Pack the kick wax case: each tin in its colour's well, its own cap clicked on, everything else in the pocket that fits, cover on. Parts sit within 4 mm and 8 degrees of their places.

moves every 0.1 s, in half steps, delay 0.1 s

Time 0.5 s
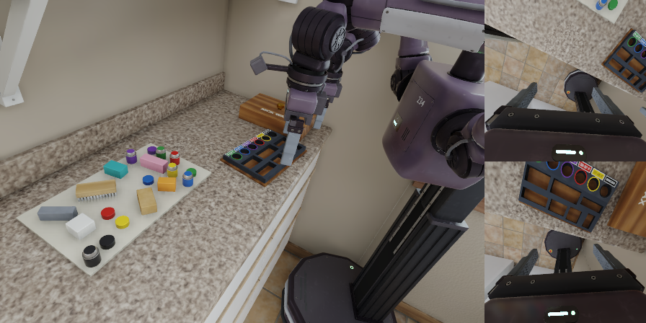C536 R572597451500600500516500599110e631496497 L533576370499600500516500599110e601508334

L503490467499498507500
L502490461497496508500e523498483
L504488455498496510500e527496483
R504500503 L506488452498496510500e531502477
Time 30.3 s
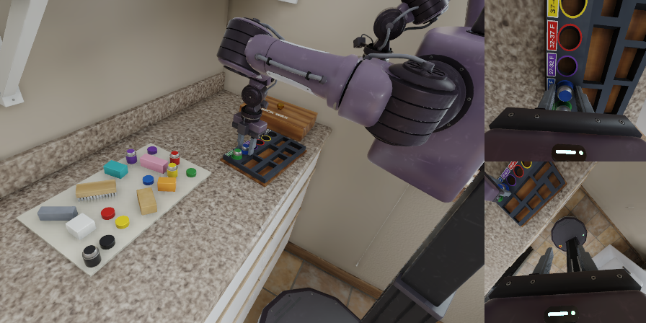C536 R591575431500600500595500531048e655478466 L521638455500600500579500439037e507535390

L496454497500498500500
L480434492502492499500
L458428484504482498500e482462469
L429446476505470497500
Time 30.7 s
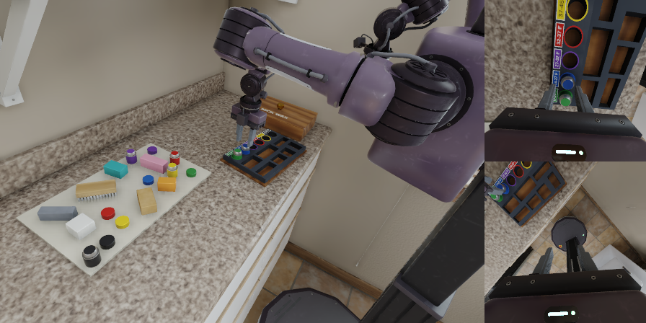C536 R591575432500600500595500531048e655478466 L517628454500600501582500442037e505531387

L407474470507458496503
L399494467509452495500
L397500468512452496500
L398502470510454497500
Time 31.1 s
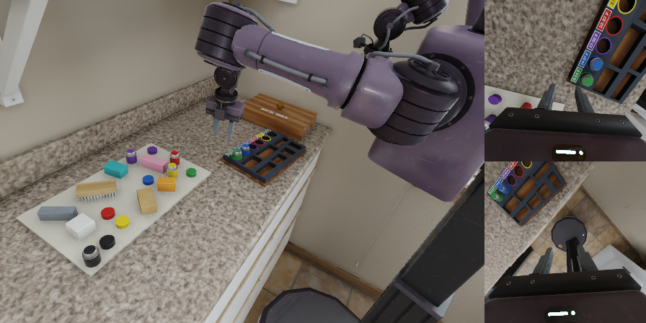C536 R591576431500600500595500531048e654478466 L497623448502600508596500472041e498528375

L398502470511454499500e486508460
L400502469510452502500
L398502470510452502500
L398502470510454502500
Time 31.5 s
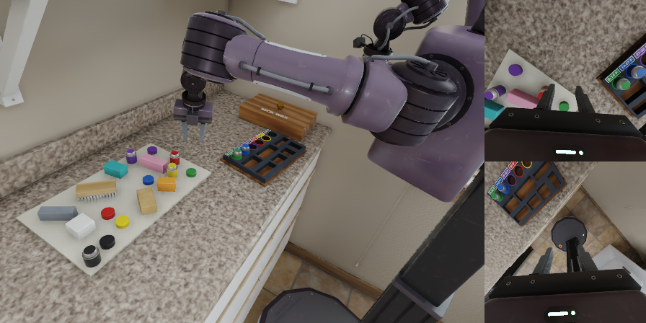C536 R591575431500600500595500531048e655478466 L473623442499599515600500508040e494531364

L397504468511454503503
L396502469511452503500
L398502470509452504500
L400504469508454507500e502516512
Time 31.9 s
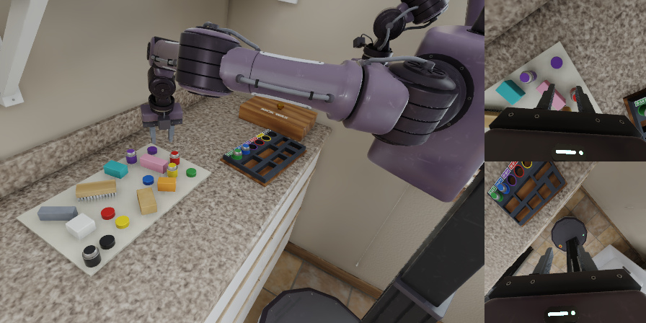C536 R591575431500600500595500531048e655478466 L449624435490597521590499544040e493535359

L406508470508458507500e507516521
L430512478505470504500
L461518486502486504500
L486512494
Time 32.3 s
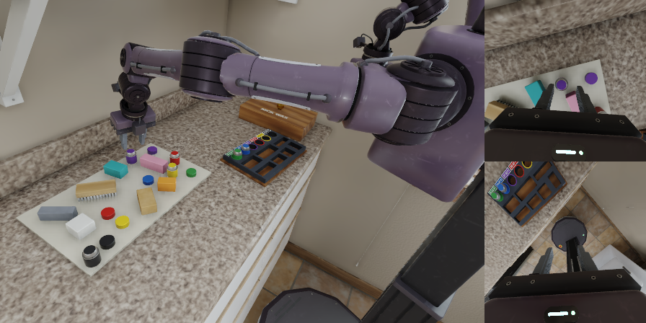C536 R591575431500600500595500531048e655478466 L430627430482596522575500566043e494538362

L499502498501498502500
hold
hold
hold
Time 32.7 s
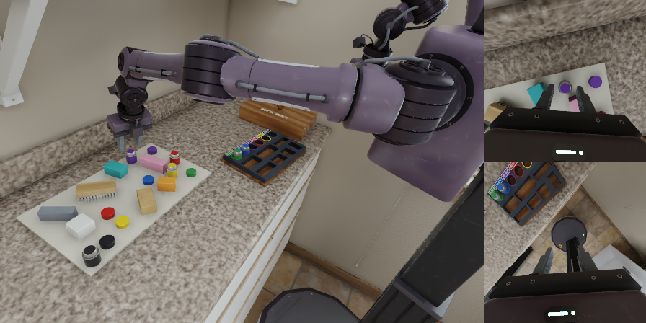C536 R591575431500600500595500531048e655478466 L429629429480596522574500567043e494540363

hold
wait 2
L507496501
hold
hold
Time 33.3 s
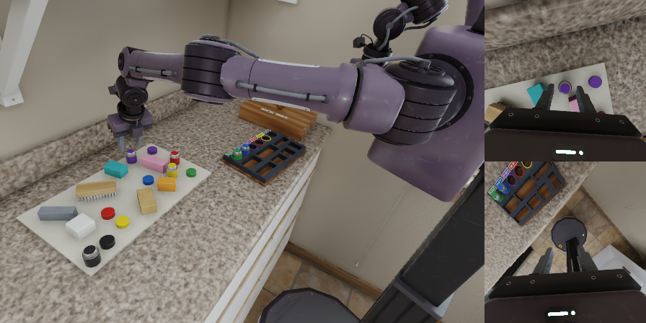C536 R591575431500600500595500531048e655478466 L429629430480596522574500567043e494540363

hold
L506516499
L506534499
L504538500
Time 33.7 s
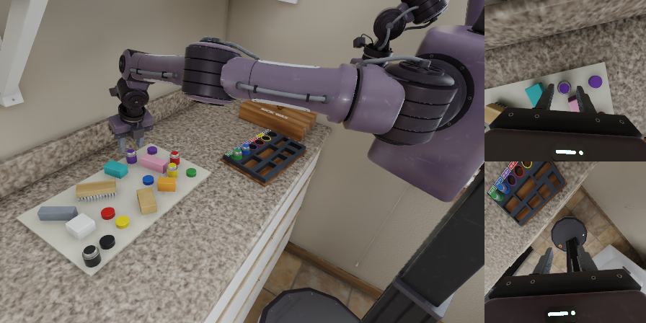C536 R591575431500600500595500531048e655478466 L429631430480596522574500567043e494541363

L504532500
L506518499
hold
hold
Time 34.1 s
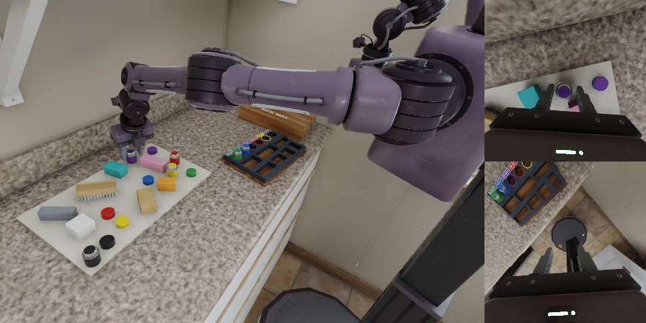C536 R591575431500600500595500531048e655478466 L429637430480596522574500567043e495545366

L504496498500500500460
L504498498500500500460
L505498497500500500460
hold
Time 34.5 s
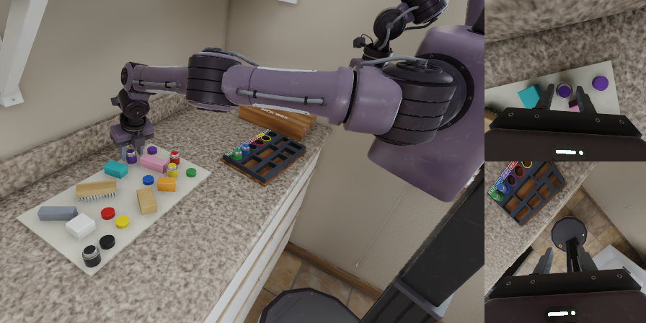C536 R591575431500600500595500531048e655478466 L429637430480596522574500567043e495545366

hold
L504498500498500501469
hold
hold
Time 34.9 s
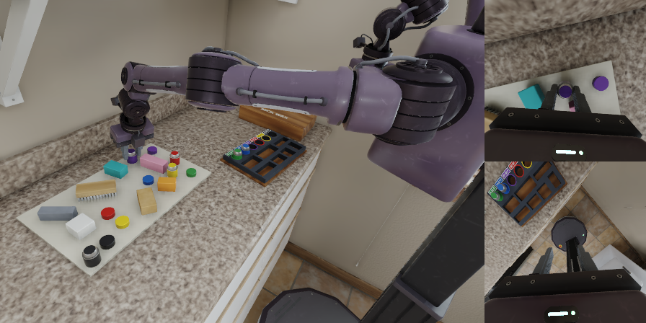C536 R591575431500600500595500531048e655478466 L429637430480596521574500567031e495545366

hold
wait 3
L505476497
L509452500500502500500
L529430508502508499500
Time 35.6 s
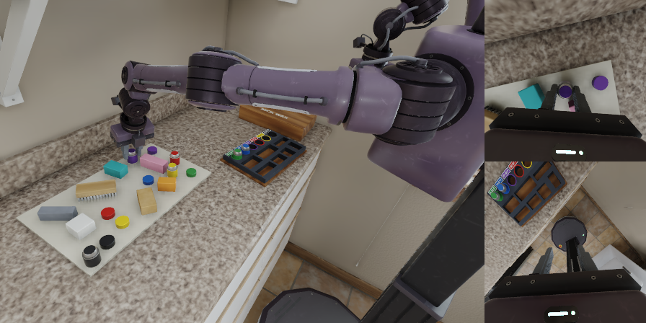C536 R591576431500600500595500531048e655478466 L430636430480596521574500567031e495544365

L557426518500516500500e490452469
L581442525500528500500
L599468534500540500500
L608486538500544500500
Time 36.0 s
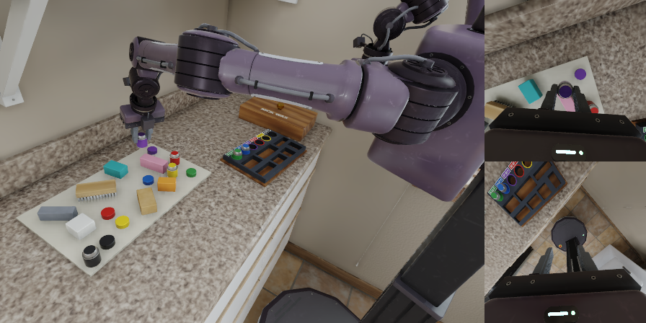C536 R591575431500600500595500531048e654477466 L440622433483596524582500557031e492535357

L608492543500544500500
L609494540499544498500e500490509
Re501502502 L608494538499544498500e504490516
L608494538500544500500e503490519
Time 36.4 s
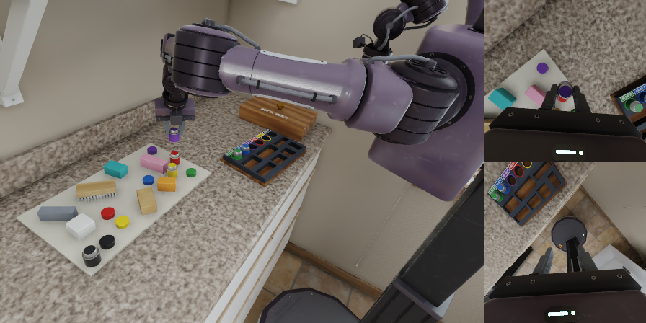C536 R591575431500600500595500531048e654477466 L464620442492596528597500526031e492532355

L612494536500544500500
L610490537500544500500
L607494536500544500500
L607494536499544498500
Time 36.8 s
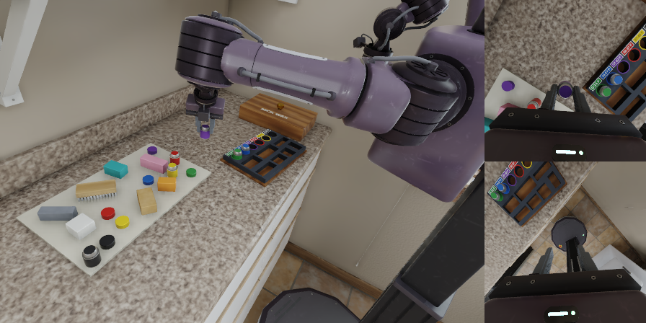C536 R591575431500600500595500531048e655478466 L488619451502596529600501492031e493531359

L609496536499542498500e514490549
Re497500504 L609498536500542500500
L605504533500544500500
L594528530502540499500
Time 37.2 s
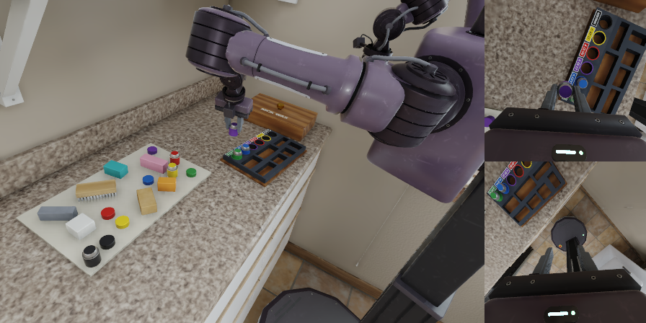C536 R591575431500600500595500531048e655478466 L511618459511596526592500460031e496529370

L578550524502532499500
L543550514500518500500
L515542503
L504524498
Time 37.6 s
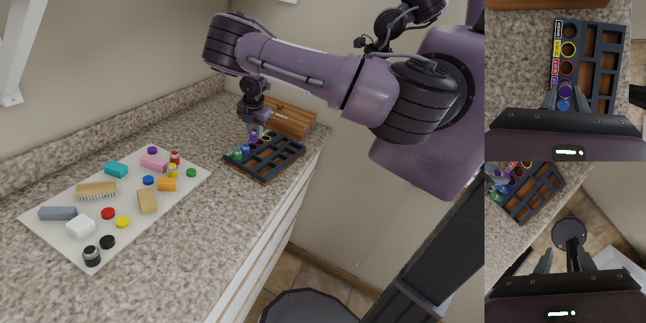C536 R591576432500600500595500531048e654478466 L528627465518596523579500439031e501533380

hold
L500498496
L501498497
hold
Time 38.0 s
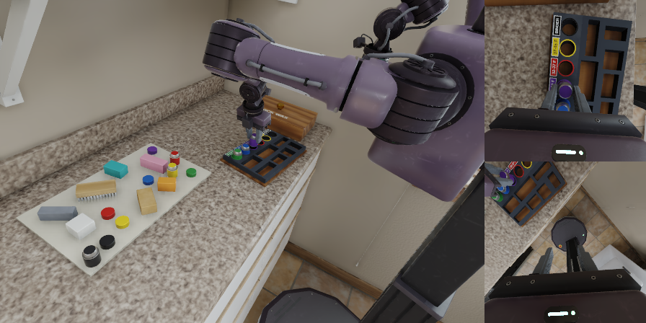C536 R591575431500600500595500531048e654478466 L528631464518596523579500439031e501535381

hold
hold
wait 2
L501498497
L498500496
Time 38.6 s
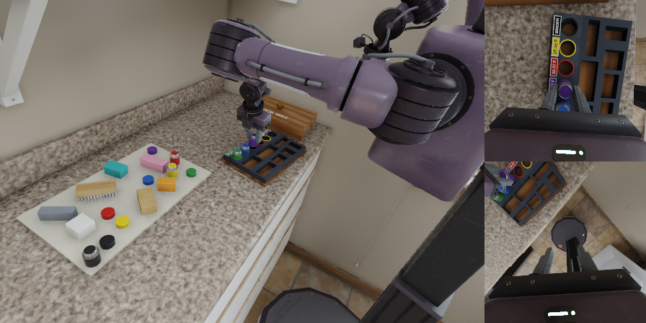C536 R591575431500600500595500531048e654478466 L528631465518596523579500439031e501535381

hold
L498498496
hold
hold
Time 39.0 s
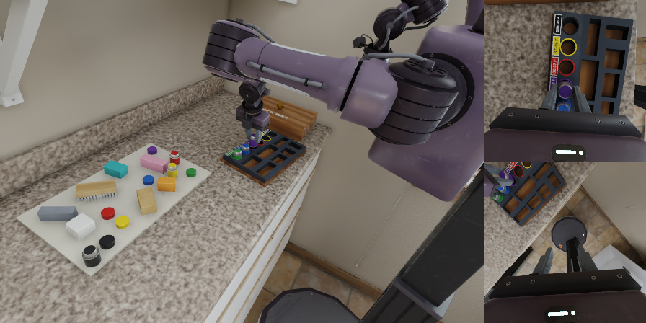C536 R591575431500600500595500531048e654478466 L527631464518596523579500439031e501535381

hold
L504502498
L504508498
L501510497
L499508498
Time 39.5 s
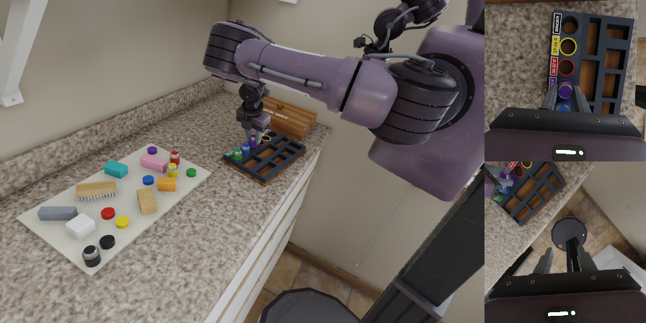C536 R591575431500600500595500531048e654478466 L528632464518596523579500439031e501536381

L501508497
L503508496
L501508497
L501508497
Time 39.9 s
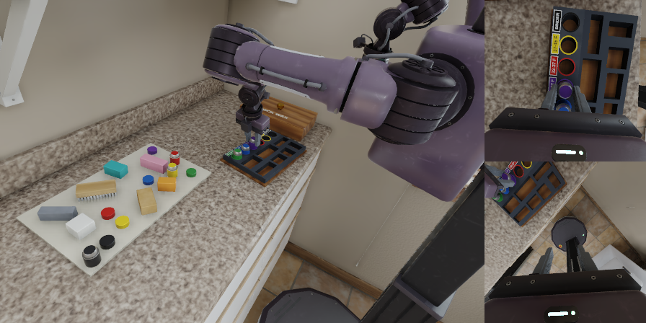C536 R591575431500600500595500531048e654478466 L528634464518596523579500439031e501537381

L501508497
L502506499
L502506499
L501506497
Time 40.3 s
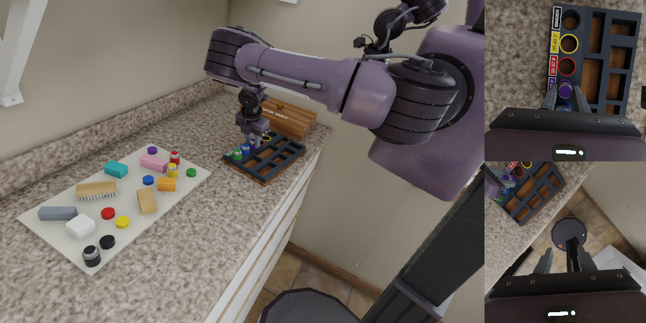C536 R591575431500600500595500531048e654478466 L528636464518596523579500439031e501538381

L501504497
hold
hold
L501500497500502500510
L501500497500502500507
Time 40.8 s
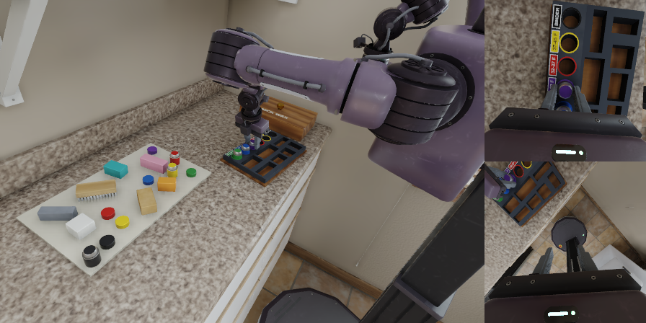C536 R591575431500600500595500531048e654478466 L527637464518596523579500439031e501539382

hold
hold
hold
hold
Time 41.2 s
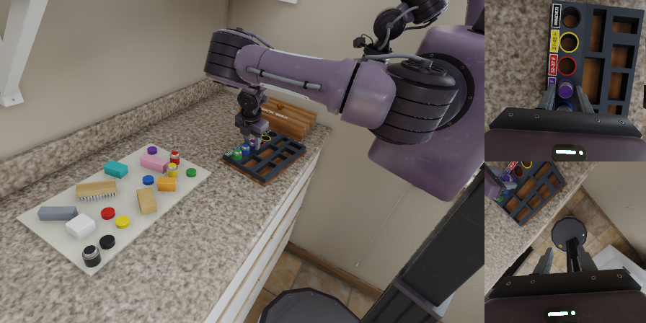C536 R591575431500600500595500531048e654478466 L527638464518596523579500438038e501539382

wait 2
L504476498
L502450499
L499422498499500503500
L497404495497500504503e500444496
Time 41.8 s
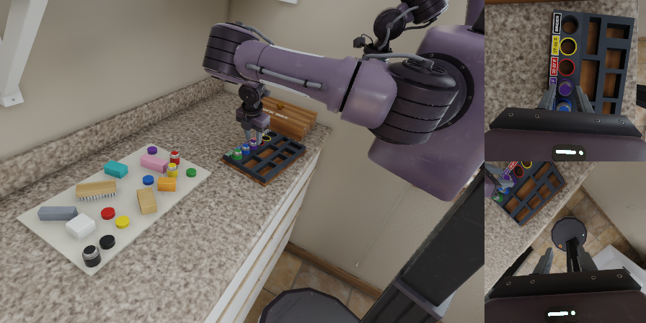C536 R591576431500600500595500531048e654478466 L527630464518596523579500438038e501536381

L478406484493500504500
L452424473489500506500
L426462462490500507500
L408496453490500507504
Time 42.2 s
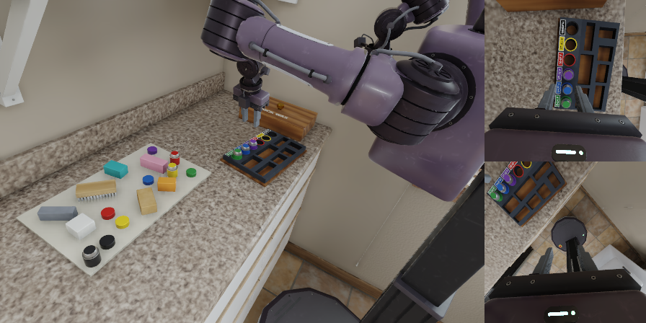C536 R591575431500600500595500531048e654478466 L520612461514597518579500438039e500525377

L401518448490500507500
L402524450492500506500e493498483
L403526449490500507500
L404524451491500509500
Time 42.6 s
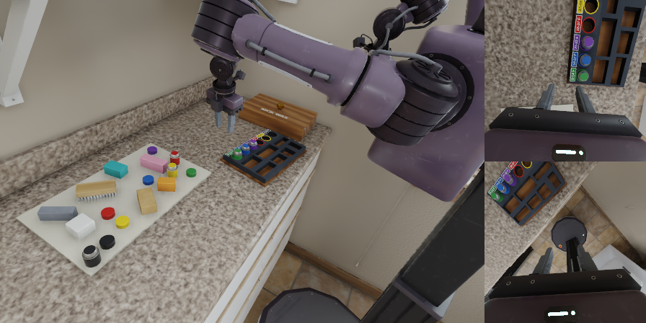C536 R591576431500600500595500531048e654478466 L498616450509599511579500438042e498523372

L406526450490500507500
L406528450490500507503
L407530452491500509500
L413530455493498508500
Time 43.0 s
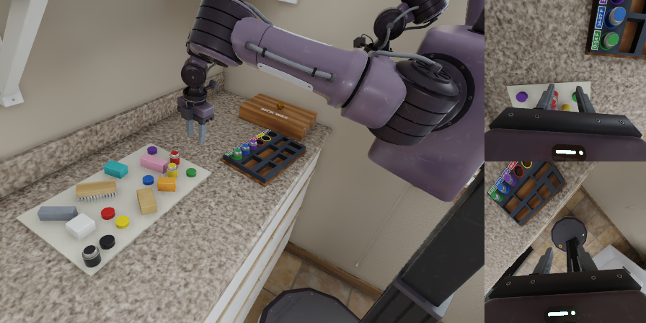C536 R591575431500600500595500531048e654478466 L476622439503600504579500438042e497525370

L436530468494500505500
L463526481
L486516491499500503500
L500504496
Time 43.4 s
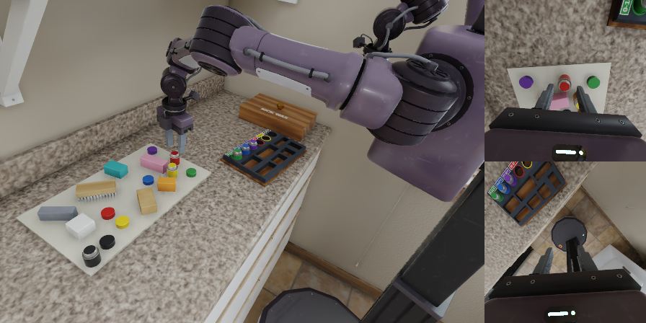C536 R591575431500600500595500531048e654478466 L463629433501600500579500438045e497530372

hold
hold
L502498499
hold
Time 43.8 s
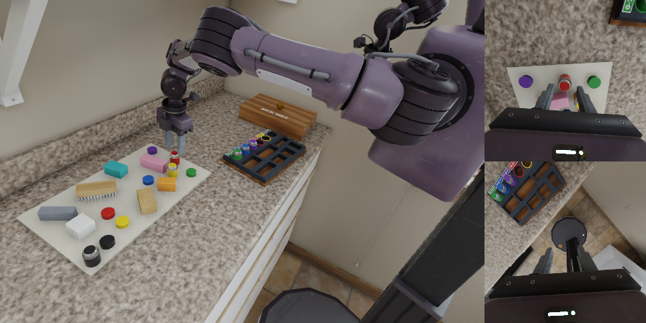C536 R591575431500600500595500531048e654478466 L463629433500600500579500438045e497530372

hold
hold
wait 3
L504498500
hold
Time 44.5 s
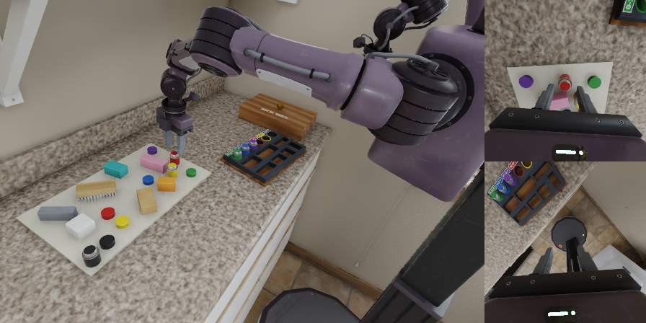C536 R591575431500600500595500531048e654478466 L463629433500600500579500438045e497530372

hold
hold
L504516498
L503534496
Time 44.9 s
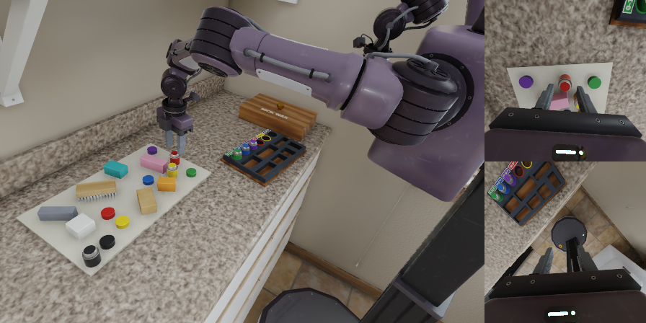C536 R591575431500600500595500531048e654478466 L463630433500600500579500438045e497530372

L503538496
L502534499
L502520499
hold
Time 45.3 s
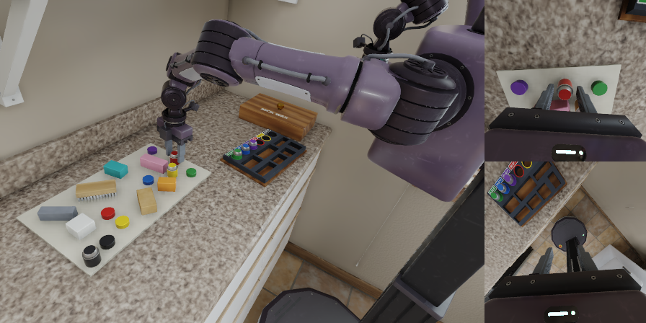C536 R591575431500600500595500531048e654478466 L463638433500600500579500438045e498535374

hold
L504496498500500500460
L504496498500500500460
L504498498500500500460
